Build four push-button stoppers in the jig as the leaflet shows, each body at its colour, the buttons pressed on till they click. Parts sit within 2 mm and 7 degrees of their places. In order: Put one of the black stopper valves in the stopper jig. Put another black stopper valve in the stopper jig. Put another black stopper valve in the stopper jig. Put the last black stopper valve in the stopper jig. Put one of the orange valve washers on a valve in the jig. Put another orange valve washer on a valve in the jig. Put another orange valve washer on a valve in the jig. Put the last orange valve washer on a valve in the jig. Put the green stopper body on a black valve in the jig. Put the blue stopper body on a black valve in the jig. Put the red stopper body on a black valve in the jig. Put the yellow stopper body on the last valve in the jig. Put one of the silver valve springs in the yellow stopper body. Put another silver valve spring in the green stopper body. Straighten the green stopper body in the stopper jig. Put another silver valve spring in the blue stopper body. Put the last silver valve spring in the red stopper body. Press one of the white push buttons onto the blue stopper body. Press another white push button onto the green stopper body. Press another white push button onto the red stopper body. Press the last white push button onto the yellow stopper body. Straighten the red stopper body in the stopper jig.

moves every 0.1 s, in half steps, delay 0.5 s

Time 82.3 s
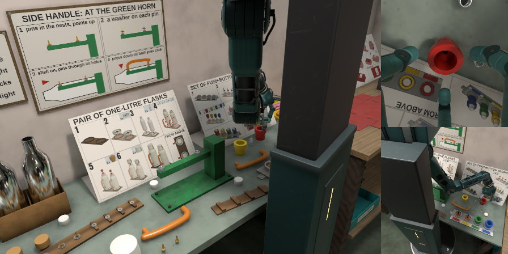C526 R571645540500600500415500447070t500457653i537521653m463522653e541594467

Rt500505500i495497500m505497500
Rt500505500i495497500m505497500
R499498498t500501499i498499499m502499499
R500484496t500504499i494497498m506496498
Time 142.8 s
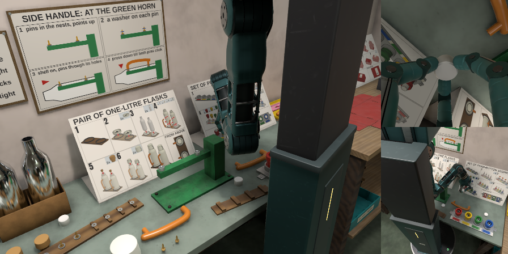C526 R539635510499600500438499422024t500482651i518511652m482511652e532602437

R605494503500518500500i469483478m531483478
R605494498501518497500i469483478m531483478
R605492496501518497500i469483478m531484478
R605492491499518498500i469483478m531484478
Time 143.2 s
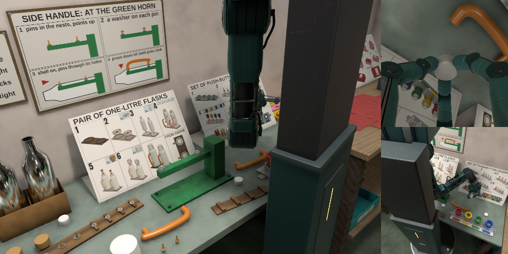C526 R559633514500600500428500430024t500482651i518511652m482511652e535602443

R603494488499518498500i468483478m531484478
R601496484501518497500i468483478m531484479
R596500483502516499500i468483478m531484479
R575506486502512499500i468483478m531484479
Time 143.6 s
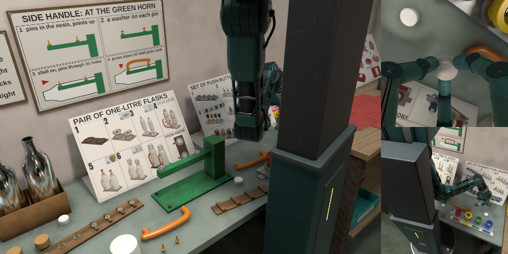C526 R583632515499600500419499441024t500482651i518511652m482511652e542600450

R550510490499508498500i468484478m531484478
R524508493i468484478m531484478
Ri468484478m531484479
Ri468484478m531484479
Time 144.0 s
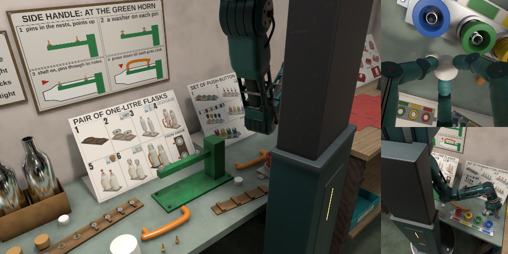C526 R606631512499600500412499453024t500482651i518511652m482511652e552596456

Ri468484478m531484479
R498502501i468484478m532484479
R499510503i468484478m532484478
R499520503i468484478m532484478
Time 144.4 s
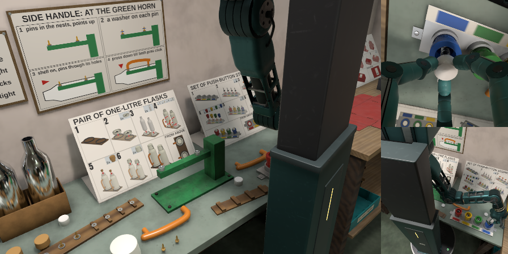C526 R618633510499600500409499458024t500482651i518511652m482511652e558594457

R498522501i468484478m532484479
R500518500502500499500i468484478m532484479
R499520498i468484478m532484479
R500522500i468484478m532484478
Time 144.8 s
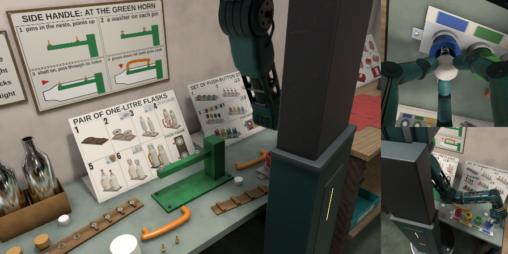C526 R618633510500600500409500458024t500482651i518511652m482511652e558594457

R500518500i468484478m532484478
R500516500i468484478m532484478
Ri468484478m532484478
Ri468484479m531485479
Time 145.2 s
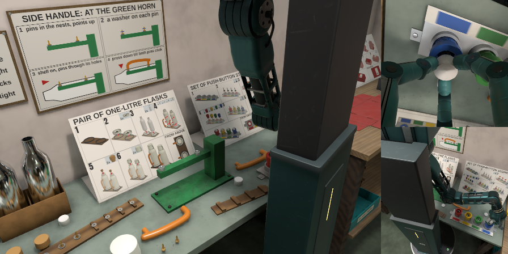C526 R618637510500600500409500458024t500482651i518511652m482511652e557595457

R497508499i468484479m531485479
R497500499i468484479m531485479
R497494499i468484479m532485479
R500490500i468484479m532485479
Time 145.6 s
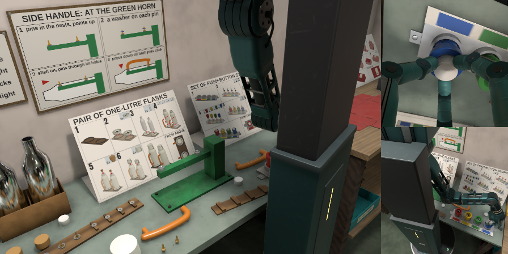C526 R618640510501600501409501458024t500482651i518511651m482511651e557595456

R500490500i468484478m532485479
Ri468484478m532485479
Ri468484478m532485479
Ri468484478m532485479
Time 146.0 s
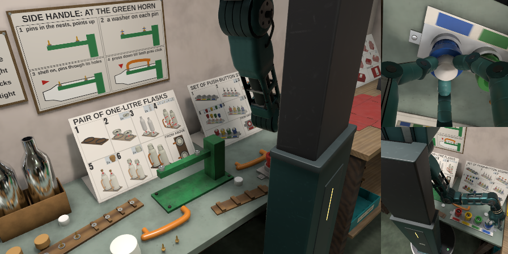C526 R618639510500600500409500458024t500482651i518511651m482511651e557595456

Rt500520489i471486481m529486482
R500502500t500514493i477490488m522491488
R500504500t500510495i482493491m518494491
R500504500t500508497i486495494m514496494
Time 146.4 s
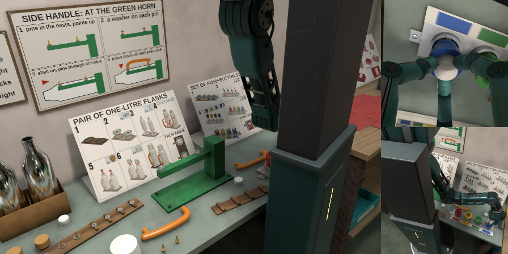C526 R618638510500600500409500458024t500482651i518511652m482511651e557595456

R500504500t500505498i488496495m512497495
R500504500t500504499i490497496m510498497
Rt500503499i491498497m508498497
Rt500502499i492498497m507499497
Ri493499498m507499498
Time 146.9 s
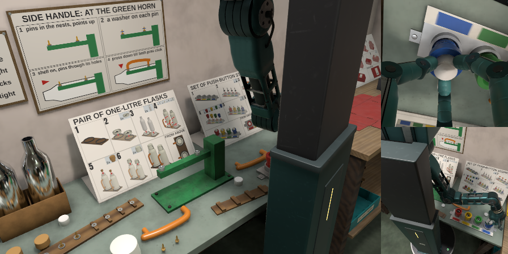C526 R618639510500600500409500458025t500481652i519511652m481511652e557595456

Rt500501499i495499498m505499498
Rt500501500i498500500m502500500
Rt500500501i501500500m499500500
R500500500t500499500
Rt500498500i501501500m499501500
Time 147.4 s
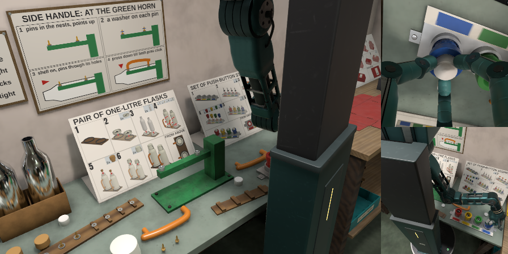C526 R618639510500600500409500458028t500479652i520511652m480511652e557595456

R500500500t500497500i502501500m498501500
R500496500t500493500i505503500m495503500
R497482502t500488500i509505500m491505500
R492470507500502500500i507504500m493504500
R481466515500508500500
R468472525500514500500i502501500
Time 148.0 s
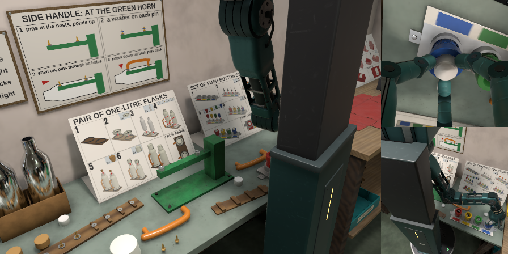C526 R618639510500600500409500458031t500477653i521512652m479512652e557595456

R452498536498518501500
R440528545498522501500
R440552545500522500500
R448562538500520500500
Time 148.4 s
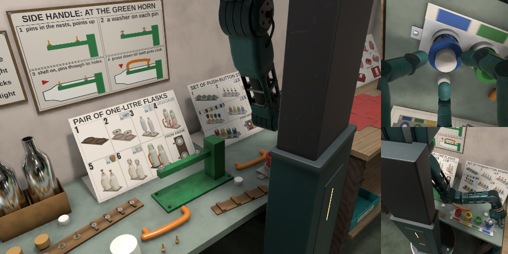C526 R616635511500600500408500460050t500466653i528516652m471517652e557595457

R461554529500514500500
R476536518500508500500
R489518509500504500500
R497506504
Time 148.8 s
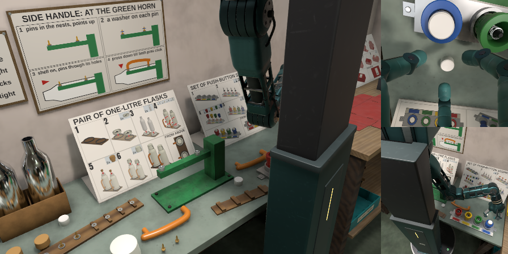C526 R604638521500600500403500475052t500466653i530517653m470517652e552594462

hold
hold
R500520500t500503500i497499500m502499500
R500540500t500506500i496497500m504498500
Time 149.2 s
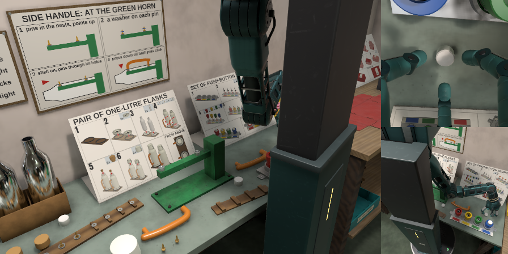C526 R598647525500600499401500483052t500466653i530517653m470517652e550594464

R500540500
R500528500t500506500i496497500m504498500
R500516500t500505500i496497500m504498500
Rt500505500i496497500m504498500
Rt500505500i495497500m504498500
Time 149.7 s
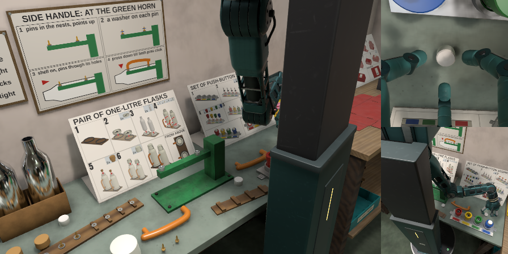C526 R598649525500600500401500483051t500466653i529517653m471517652e550594464

Rt500505500i495497500m504498500
Rt500505500i495497500m504498500
Rt500506500i495497500m504498500
Rt500506497i493496496m507496497
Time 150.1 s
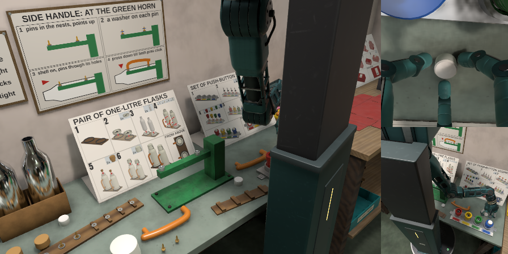C526 R598656525500600499401500483039t500474653i524514653m475514652e550594464

R499498498t500515492i480489488m519489489
R501484497t500524486i470483479m530483480
R501464493t500526485i469482477m532482478
R502442476i469482478
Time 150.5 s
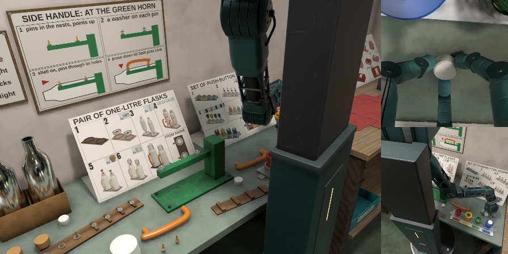C526 R598655525500600500401500483028t500480653i519511653m479512653e550594464

R505428460t500520490i476486485m525486485
R508422445t500519490i477487486m524486486
R507428434t500521488i474485483m527484483
R509446426t500524486i471483480m530483480
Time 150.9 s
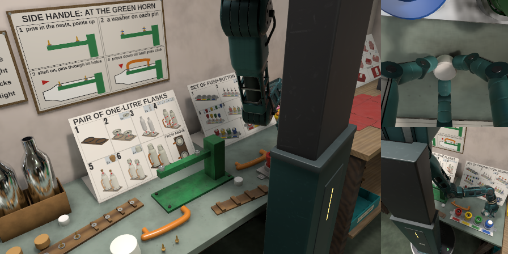C526 R598653525500600500401500483024t500481652i517510652m481511652e550594464

R511468422t500525485i470483478m531482478
R508492433t500525486i470483479
R506506453
R502506476t500522488i472484482m528484482
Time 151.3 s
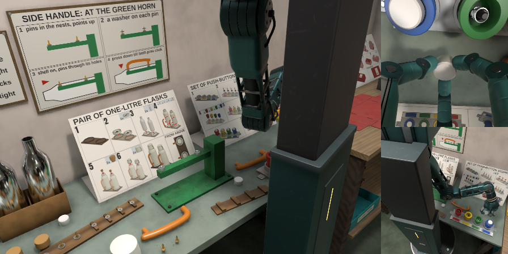C526 R599637515501600500401501483024t500481652i517510652m481511652e549596459

Rt500517491i478488487m523487487
hold
hold
R501512497i478488487
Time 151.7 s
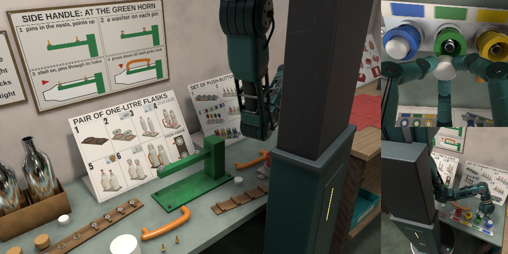C526 R601632499500600500401500483024t500481652i517510652m481511652e546600448

R502522495
R502522495
R502518499
R500522500
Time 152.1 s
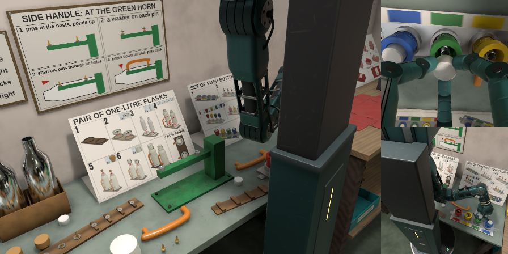C526 R601632499500600500401500483025t500481652i517510652m481511652e546600448

R500524500
R500518500
R499516498t500519490i477487486m524486485
R499516498t500521489i474485484m527484483
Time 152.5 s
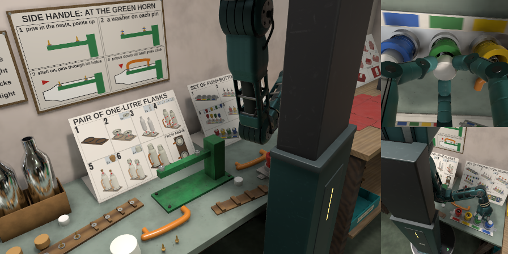C526 R602636498500600500401500483025t500481652i517510652m481511652e545600447

R497514499t500524487i471484481m529483480
R497508499t500525486i470483479m531482479
R499500498
R499494498
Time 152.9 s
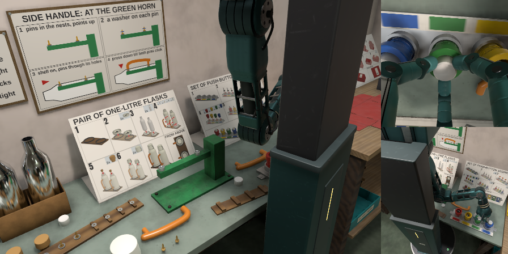C526 R602639498501600500401501483024t500481652i517510652m481511652e545600446

R499490498
R499490498t500520490i476487486m525485485
Rt500517491i478488488m522487487
R500498500i478488488
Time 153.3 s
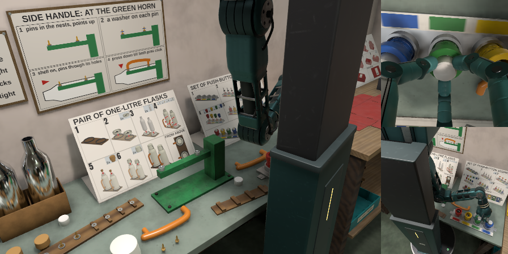C526 R602639498500600500401500483024t500481652i517510651m481511651e545600446

Ri478488487
hold
Rt500515492i481490489m519488489
R500502500t500512495i485492493m515491493
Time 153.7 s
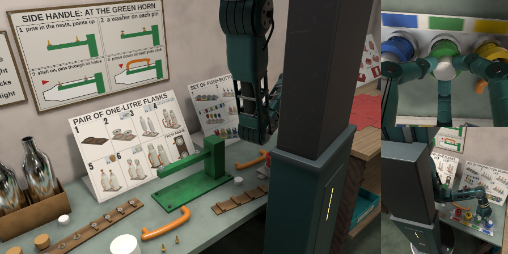C526 R602638498500600500401500483025t500481652i517510652m481511652e545600446

R499504503t500509497i489494495m511493495
R499504503t500507497i492496496m509494496
R500504500t500506498i493497497m507495497
Rt500505498i494498498m506496497
Rt500504498i495498498m505497498
